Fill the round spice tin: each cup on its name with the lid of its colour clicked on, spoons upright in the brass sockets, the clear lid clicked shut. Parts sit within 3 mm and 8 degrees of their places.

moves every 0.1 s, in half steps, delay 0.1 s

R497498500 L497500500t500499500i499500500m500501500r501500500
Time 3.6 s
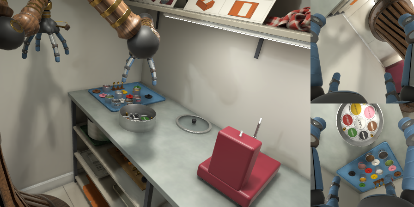C525 R488603552500600500427500568195t500390679i609500679m500609679r391500679e490537448 L366586551500600500573500432196t500610679i610500679m500390679r390500679e375545452

R508502497t500506500i494500500m500494500r506500500 L503500500500502497500t500494500i494500500m500506500r506500500
R524510491t500512500i489500500m500489500r511500500 L512500503501506492500t500488500i488500500m500512500r512500500e520488502
R546520484t500511500i489500500m500489500r511500500 L529500505502510486500t500489500i488500500m500512500r512500500e540474499
R567530478t500508500i489500500m500489500r511500500 L546498507505514481500t500492500i489500500m500511500r511500500e536476500
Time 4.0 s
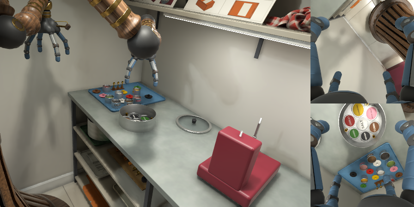C525 R492604551500600500427500568181t500400679i600500679m500600679r400500679e490537447 L368586552504600500571497430181t500600679i600500679m500400679r400500679e376544452

R581536474t500505500i489500500m500489500r511500500 L557494508506516475500t500495500i489500500m500511500r511500500e518488501
R588538469t500505500i489500500m500489500r511500500 L565490508508518471500t500495500i489500500m500511500r511500500e510492503
R590538469t500506500i489500500m500489500r511500500 L567486508508520468500t500494500i489500500m500511500r511500500e508494501
R589538471t500507500i489500500m500489500r511500500 L569482507510522467500t500492500i489500500m500511500r511500500e510494503
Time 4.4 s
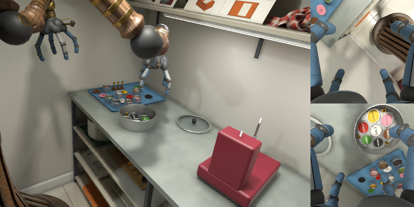C525 R511613545499600500427500568159t500408679i587500679m500587679r413500679e492536443 L383584553523597503560488421159t500592679i586500679m500414679r414500679e381540451

R589538471t500508500i489500500m500489500r511500500 L569478507510520467500t500492500i489500500m500511500r511500500e497504502
R589538471t500508500i489500500m500489500r511500500 L568474505510520467500t500491500i489500500m500511500r511500500e491510502
R585536472t500509500i489500500m500489500r511500500 L565468502511520466500t500491500i488500500m500512500r512500500
R579534474t500509500i488500500m500488500r512500500 L564464500511520466500t500491500i488500500m500512500r512500500
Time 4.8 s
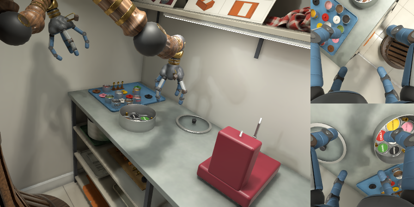C525 R532622538499600500427499568135t500418679i573500679m500573679r427500679e495533442 L400579555546589504542482411134t500581679i573500679m500427679r427500679e381540451

R562526479t500509500i488500500m500488500r512500500 L563460499511518466500t500491500i488500500m500512500r512500500
R542518485t500509500i488500500m500488500r512500500 L560456499511518466500t500491500i488500500m500512500r512500500
R522508493t500511500i488500500m500488500r512500500 L552456498512516467500t500489500i488500500m500512500r512500500e498502501
R506500498t500512500i487500500m500487500r513500500 L542458495512514470500t500488500i487500500m500513500r513500500e492506499
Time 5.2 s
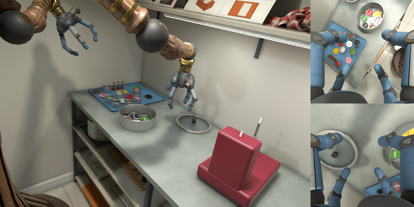C525 R545629534499600500427499568109t500430679i559500679m500559679r441500679e496531445 L416569555567574503525482405108t500569679i558500679m500442679r442500679e382539452

Rt500512500i487500500m500487500r513500500 L530464496510510477500t500488500i487500500m500513500r513500500e493508501
Rt500513500i487500500m500487500r513500500 L519474498508506484500t500487500i487500500m500513500r513500500e488510501
Rt500513499i487500499m500487499r513500499 L510484497504504489500t500487500i487500500m500513500r513500500e490508503
Rt500513499i487500499m500487499r514500499 Lt500487500i487500500m500513500r513500500e495504504
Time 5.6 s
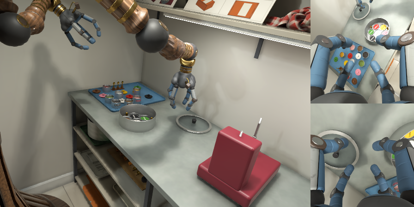C525 R545628534500600500427500568077t500447679i543500679m500543679r457500679e496531445 L423562554578563503516486402075t500553679i542500679m500458679r458500679e380541451

Rt500513500i487500500m500487500r513500500 Lt500487500i487500500m500513500r513500500
Rt500512500i488500500m500488500r512500500 Lt500487499i488500499m500512499r512500499
Rt500512500i488500500m500488500r512500500 Lt500487499i493500499m500507499r507500499
Rt500512500i494500500m500494500r506500500 Lt500487500i496500500m500504500r504500500
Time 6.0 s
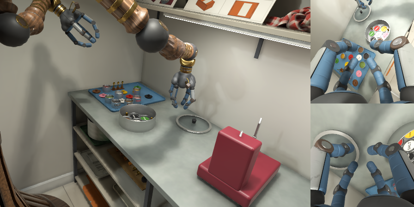C525 R545629534500600500427500568045t500463679i528500679m500528679r472500679e496531445 L423562554578562503515486402043t500535679i527500679m500473679r473500679e379541451

Rt500512500i495500500m500495500r505500500 Lt500498499i494500498m500506498r506500498
R494494499t500503498i493500497m500493497r507500497 L494498499t500499500i499500500m500501500r501500500
Rt500501500i498500500m500498500r502500500 Lt500498499i498500499m500502499r502500499
Rt500502500i499500499m500499499r501500499 L494500499t500489496i488500494m500512494r512500494
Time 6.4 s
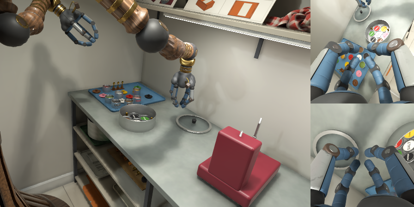C525 R545628534500600500427500568026t500474678i520500678m500520678r480500678e496531445 L423562554578562503515486402033t500529678i523500678m500477678r477500678e379541451

Rt500510497i488500494m500488494r512500494 Lt500500501i501500501m500499501r498500501
Rt500501500i501500500m500501500r499500500 Lt500501500i501500500m500499500r499500500
Rt500499500i502500501m500502501r498500501 Lt500502502i507500503m500493503r493500503
Rt500505498i494500497m500494497r505500497 L491510495494498499500
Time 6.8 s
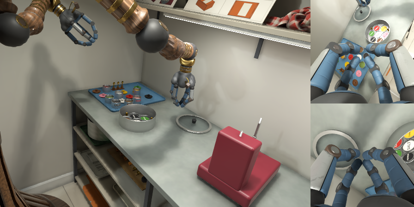C525 R545628534500600500427500568018t500478677i516500676m500516676r484500676e496531445 L423562554578562503515486402027t500526678i521500677m500479677r479500677e379541451

Rt500500501i504500502m500504502r496500502 L483526491490498497500e486508498
Rt500500501i499500500m500499500r501500500 L474544483485496497500e471514489
R494496499t500498502i507500503m500507503r493500503 L463558473479492496500e465510482
L455572462474488493500e452508469
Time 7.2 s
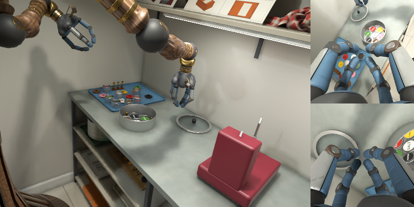C525 R545628534500600500427500568019t500479678i517500677m500517677r483500677e496531445 L419569551579561499518476405029t500525678i524500678m500476678r476500678e376542450

L449578451473486491500e469494464
L446576441470484491500e500472464
L446570435471484492500e516462469
L450560437474484493500e519464475
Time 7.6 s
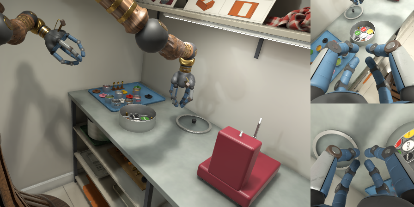C525 R545628534500600500427500568022t500479679i521500678m500521678r479500678e496531445 L408586539584554496525454415029t500525678i524500678m500476678r476500678e371540441

L457548442478486495500e517470479
L466534453485490497500e512478486
L474522467489494499500
L486510483493498501500
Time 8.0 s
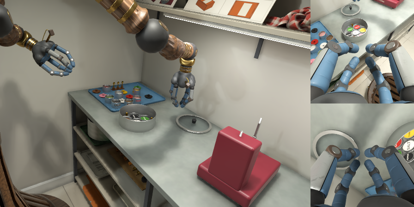C525 R545628534500600500427500568022t500479679i521500678m500521678r479500678e496531445 L400595527587549498531441425029t500525678i524500678m500476678r476500678e374532436

L495502497497500500500
hold
hold
hold
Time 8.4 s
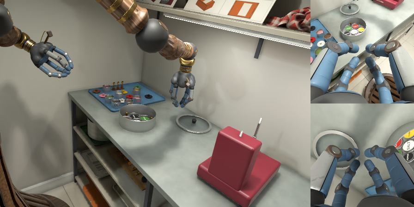C525 R545628534500600500427500568022t500479679i521500678m500521678r479500678e496531445 L399596526587549497532440427029t500525678i524500678m500476678r476500678e375532436

hold
Re508488504
Re518474504
Re524464504
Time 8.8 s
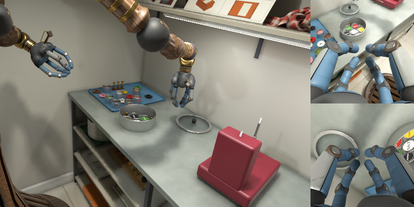C525 R545628534500600500427500568022t500479679i521500678m500521678r479500678e497530445 L399596526587549497532440427029t500525678i524500678m500476678r476500678e375532436

Re525462506 L497500500
Re525460506
Re523460510
Re521460511
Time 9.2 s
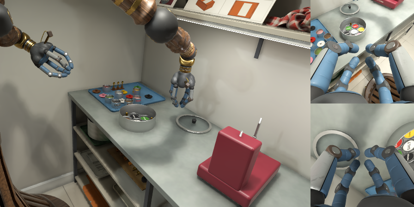C525 R545628534500600500427500568022t500479679i521500678m500521678r479500678e502522445 L399596526587549497532440427029t500525678i524500678m500476678r476500678e375532436

Re520460515
Re516462518
Re516458520
Re515458522
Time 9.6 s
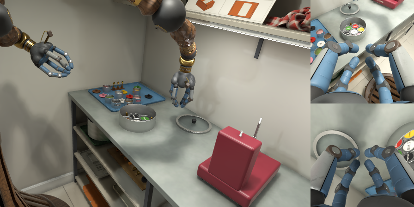C525 R545628534500600500427500568022t500479679i521500678m500521678r479500678e507513447 L399596526587549497532440427029t500525678i524500678m500476678r476500678e375532436

Re509470521
hold
hold
hold
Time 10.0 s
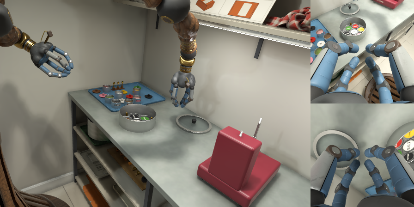C525 R545628534500600500427500568022t500479679i521500678m500521678r479500678e510506449 L399596526587549497532440427029t500525678i524500678m500476678r476500678e375532436

hold
L497502500
Re501502504 L497506500e503504500
L497508500e503508500
R497496500e503506500 L497510500e502510499
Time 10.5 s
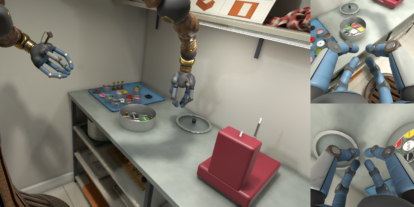C525 R545628534500600500427500568022t500479679i521500678m500521678r479500678e510506449 L399597526587549497532440427029t500525678i524500678m500476678r476500678e375532436

Re504506499 L497512500e502514499
Re503508498 L497514500e502516499
Re503510498 L496516501e503518500
Re505512496 L496520501e501520502
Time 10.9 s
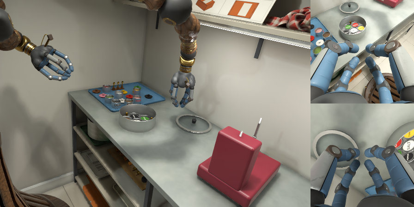C525 R545628534500600500427500568022t500479679i521500678m500521678r479500678e511507448 L400600526587549497532440427029t500525678i524500678m500476678r476500678e375535436

Re505512496 L497524500e500524500
R497496500e506512495 L497524500e502526499
Re506514495 L497526500e502528499
Re506516495 L497528500e502528499
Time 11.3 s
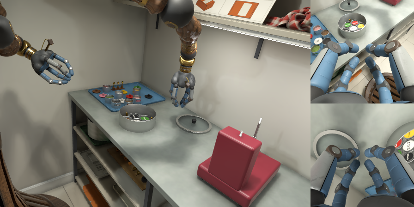C525 R545628534500600500427500568022t500479679i521500678m500521678r479500678e513509446 L399606526587549497532440427029t500525678i524500678m500476678r476500678e375541436

Re506516495 L497532500e500530500
Re506516495 L496534501e500534500
Re508518494 L496534501e502536499
Re508518494 L497536500e502536499
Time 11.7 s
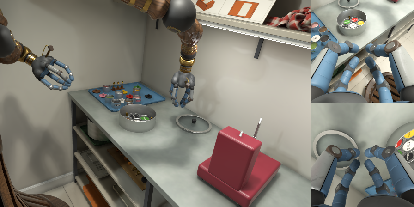C525 R545628534500600500427500568022t500479679i521500678m500521678r479500678e515512444 L399614526587549497532440427029t500525678i524500678m500476678r476500678e375548436

Re506518495 L497538500e502536499
R497496500e506518495 L497538500e502536499
Re506518495 L497540500e500538500
Re506518495 L497542500e500538500
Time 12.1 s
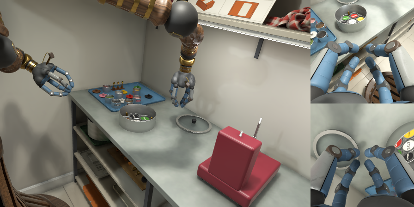C525 R545628534500600500427500568022t500479679i521500678m500521678r479500678e517515442 L399623526587549497532440427029t500525678i524500678m500476678r476500678e375556436

Re505520496 L496542501e500538500
Re505518496 L496540501e500538500
Re505518496 L497538500e502536499
Re505520496 L497536500e502536499
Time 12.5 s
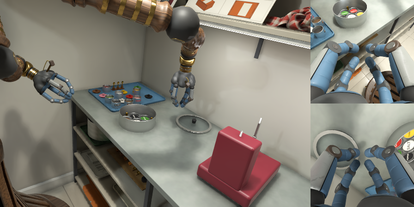C525 R545628534500600500427500568022t500479679i521500678m500521678r479500678e518519440 L399632526587549497532440427029t500525678i524500678m500476678r476500678e374565436

Re505520496 L497538500e502536499
Re503520498 L497538500e502536499
Re503518498 L497534500e502536499
Re503518498 L497534500e502536499
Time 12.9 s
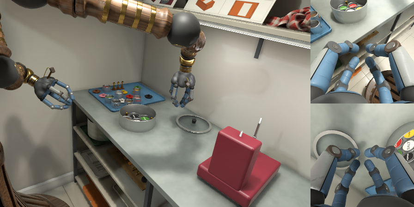C525 R545628534500600500427500568022t500479679i521500678m500521678r479500678e519522438 L399641526587549497532440427029t500525678i524500678m500476678r476500678e374573436

Re503520498 L497536500e502536499
Re503520498 L497536500e502536499
Re503520498 L497538500e502538499
Re503520498 L497540500e502540499
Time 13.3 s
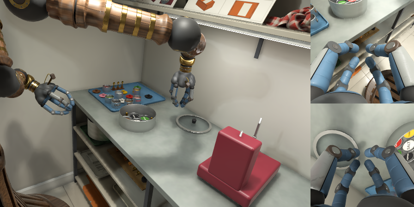C525 R545628534500600500427500568022t500479679i521500678m500521678r479500678e520526437 L399649526587549497532440427029t500525678i524500678m500476678r476500678e374582436

Re502520499 L497540500e500540500
Re502520499 L497536500e502538499
Re502522499 L496538501e502538499
Re502522499 L497538500e500538500
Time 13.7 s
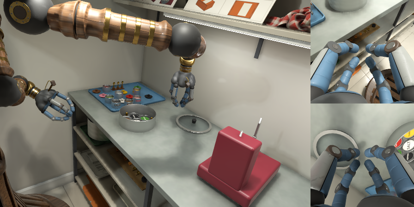C525 R545628534500600500427500568022t500479679i521500678m500521678r479500678e521530436 L399658526587549497532440427029t500525678i524500678m500476678r476500678e374591436

Re502520499 L497538500e502538499
Re502520499 L497538500e502538499
Re500520500 L497536500e502538499
R497498500e500520500 L497534500e502538499
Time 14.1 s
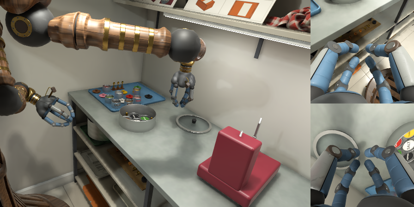C525 R545628534500600500427500568022t500479679i521500678m500521678r479500678e521534434 L399667526587549497532440427029t500525678i524500678m500476678r476500678e374600436

Re500522500 L497532500e502538499
Re500522500 L498530501e504536499
R497498500e500518500 L498528501e503532500
Re498516501 L497528500e502528499
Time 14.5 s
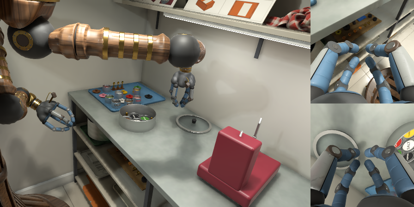C525 R545628534500600500427500568022t500479679i521500678m500521678r479500678e522538434 L399674526587549497532440427029t500525678i524500678m500476678r476500678e375608436

Re500516503 L497526500e502526499
Re500514503 L497522500e502522499
R497498500e500512503 L497520500e500520500
Re500512503 L497518500e500518500
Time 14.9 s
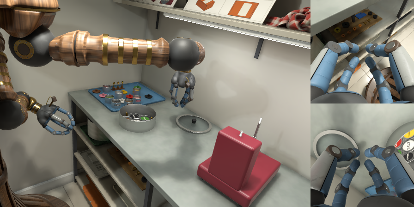C525 R545628534500600500427500568022t500479679i521500678m500521678r479500678e521540433 L399679526587549497532440427029t500525678i524500678m500476678r476500678e375614436

R497500500e500512503 L498516501e500516500
Re500510503 L498512501e502512499
L497510500e502508499
L497508500e502506499
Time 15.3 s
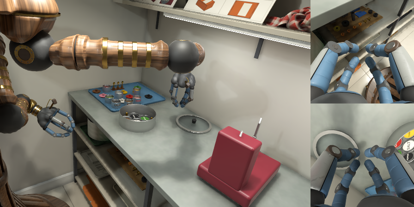C525 R545628534500600500427500568022t500479679i521500678m500521678r479500678e521542433 L399682526587549497532440427029t500525678i524500678m500476678r476500678e375618436

L497506500e502504499
Le502502499
hold
hold
R505508509
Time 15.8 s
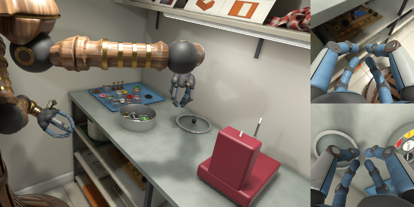C525 R545628534500600500427500568022t500479679i521500678m500521678r479500678e521542433 L399683526587549497532440427029t500525678i524500678m500476678r476500678e375619436

R513518520
R522528531
R526534536
R522528531500500497500
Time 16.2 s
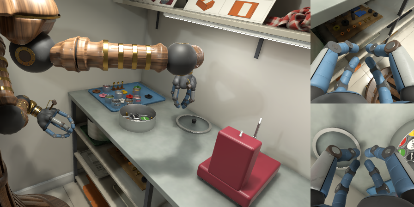C525 R548632538499600500427500568022t500479679i521500678m500521678r479500678e521546438 L399683526587549497532440427029t500525678i524500678m500476678r476500678e375619436

R515518522
R506508511
hold
hold
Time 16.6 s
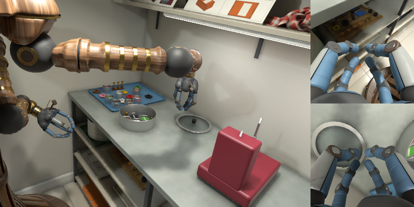C525 R552637543500600500427500568022t500479679i521500678m500521678r479500678e520550445 L399683526587549497532440427029t500525678i524500678m500476678r476500678e375619436

hold
Le519494508
Le534490517
R497498500
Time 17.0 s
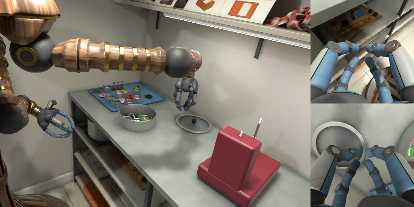C525 R552637543500600500427500568022t500479679i521500678m500521678r479500678e520550445 L399683526587549497532440427029t500525678i524500678m500476678r476500678e376618437

hold
hold
hold
B501500504
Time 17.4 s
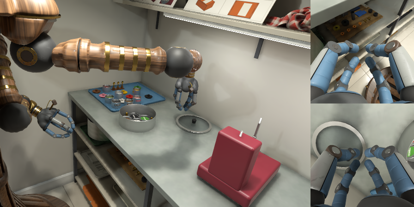C525 R552637543500600500427500568022t500479679i521500678m500521678r479500678e520550445 L399684526587549497532440427029t500525678i524500678m500476678r476500678e379618438

B504500514
B508501527
B512501540
B516502551
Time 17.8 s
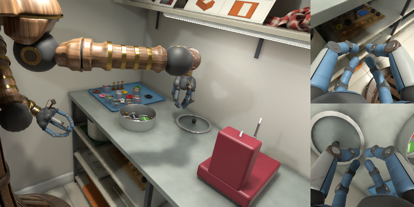C525 R549637552500600501424500565022t500479679i521500678m500521678r479500678e521550453 L397683529587549501535440428029t500525678i524500678m500476678r476500678e380618441

L498500501 B519502560
B520503566
B521503571
B521503572
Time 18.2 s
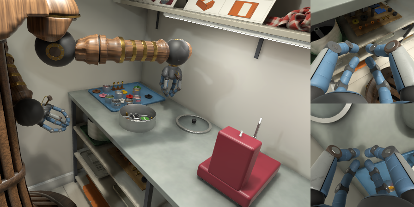C525 R532637594500600500413500550022t500479679i521500678m500521678r479500678e522550491 L387684543585549517547440436029t500525678i524500678m500476678r476500678e386618453

B521503571
B519503567
B518502561
B515502552
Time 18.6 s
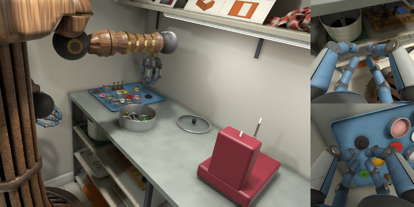C525 R501637637500600500405500530022t500479679i521500678m500521678r479500678e514550535 L371684556580549535560440447029t500525678i524500678m500476678r476500678e390618468

B512502541
B508501528
B504500515
hold
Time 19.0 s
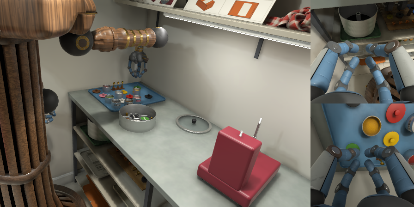C525 R478637660501600500401501517022t500479679i521500678m500521678r479500678e505550560 L360684562575549545566440456029t500525678i524500678m500476678r476500678e390617477

hold
hold
hold
hold
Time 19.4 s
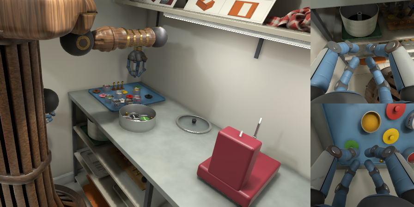C525 R478637660500600500401500516022t500479679i521500678m500521678r479500678e505550561 L359683562574549546567440456029t500525678i524500678m500476678r476500678e391617477

R505498510
R514498519
R518504529
R523508534
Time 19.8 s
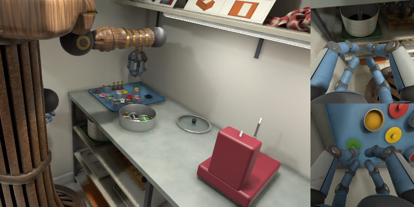C525 R479637663500600500401500516022t500479679i521500678m500521678r479500678e503550563 L359684562574549546567440456029t500525678i524500678m500476678r476500678e390618478

R516512529500500500500
R509512515
R502506506
hold
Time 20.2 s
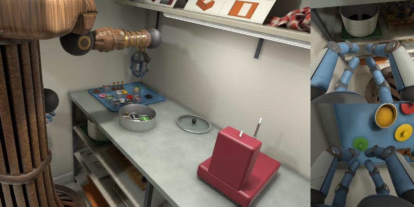C525 R483640669500600499401500516022t500479679i521500678m500521678r479500678e498554567 L359684562574549546567440456029t500525678i524500678m500476678r476500678e390618478

hold
hold
R496516500
R496536504e485522511
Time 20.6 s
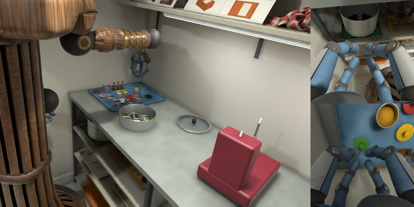C525 R483640670500600500401500516022t500479679i521500678m500521678r479500678e498554567 L359684562574549546567440456029t500525678i524500678m500476678r476500678e390618478

R497556506e479530514
R498568504e479538512
R498566502
R498554498
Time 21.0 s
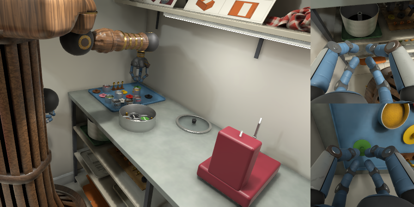C525 R483652671500600500401500516022t500479679i521500678m500521678r479500678e495560570 L359683562574549546567440456029t500525678i524500678m500476678r476500678e390617478

R496534498
R498520498
hold
hold
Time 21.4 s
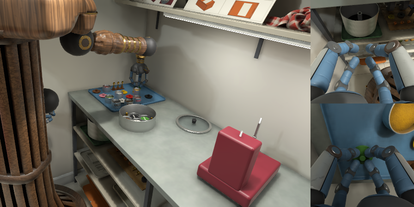C525 R483662671500600500401500516022t500479679i521500678m500521678r479500678e493566570 L359684562574549546567440456029t500525678i524500678m500476678r476500678e390617478

hold
Rt500502500i498500500m500498500r502500500
Rt500504500i496500500m500496500r504500500
hold
Rt500504500i496500500m500496500r504500500
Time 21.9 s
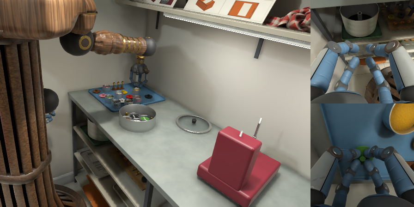C525 R483662671500600500401500516017t500482678i519500679m500519679r481500679e493566570 L359684562574549546567440456029t500525678i524500678m500476678r476500678e390618478

Rt500504500i496500500m500496500r504500500
Rt500504500i496500500m500495500r504500500
Rt500501500i499500500m500499500r501500500
Rt500504497i493500496m500493496r507500496
Rt500509494i487500492m500487492r513500492
